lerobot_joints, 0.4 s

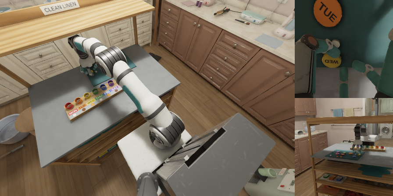R joints -10 57 51 1 70 -114, 772 136 35, 3 2 -100, -56 83 0, 33, tips 0 -25 132, 113 -36 129, 15 19 132, -14 20 133, -112 -36 129. Torso joints 585. Base. Camera -1 148 676, 43 -30 -85, -58 -82 0
{"j1.pos": -10.5, "j2.pos": 56.7, "j3.pos": 51.0, "j4.pos": 0.9, "j5.pos": 70.1, "j6.pos": -114.0, "grip.pos": 21, "thumb_x.pos": 0.0, "thumb_y.pos": -24.7, "thumb_z.pos": 132.5, "index_x.pos": 112.6, "index_y.pos": -36.5, "index_z.pos": 129.2, "middle_x.pos": 14.8, "middle_y.pos": 19.3, "middle_z.pos": 132.4, "ring_x.pos": -14.4, "ring_y.pos": 19.9, "ring_z.pos": 132.8, "little_x.pos": -112.5, "little_y.pos": -36.4, "little_z.pos": 129.4, "t1.pos": 585.1, "forward.pos": 0.0, "left.pos": 0.0, "turn_left.pos": 0.0}

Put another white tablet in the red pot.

{"j1.pos": -9.4, "j2.pos": 60.0, "j3.pos": 45.6, "j4.pos": 0.3, "j5.pos": 73.6, "j6.pos": -132.2, "grip.pos": 21, "thumb_x.pos": 0.0, "thumb_y.pos": -24.7, "thumb_z.pos": 132.5, "index_x.pos": 112.0, "index_y.pos": -36.1, "index_z.pos": 129.6, "middle_x.pos": 15.2, "middle_y.pos": 19.7, "middle_z.pos": 132.2, "ring_x.pos": -14.8, "ring_y.pos": 19.6, "ring_z.pos": 132.7, "little_x.pos": -112.4, "little_y.pos": -36.4, "little_z.pos": 129.5, "t1.pos": 585.0, "forward.pos": 0.0, "left.pos": 0.0, "turn_left.pos": 0.0}
